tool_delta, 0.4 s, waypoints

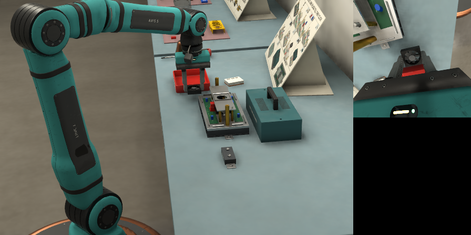R 18 741 1769, 0 100 0, -100 0 -7, 45. Base. Camera 782, -2 43 90, 100 5 0

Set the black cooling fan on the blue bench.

R500501524500500500490
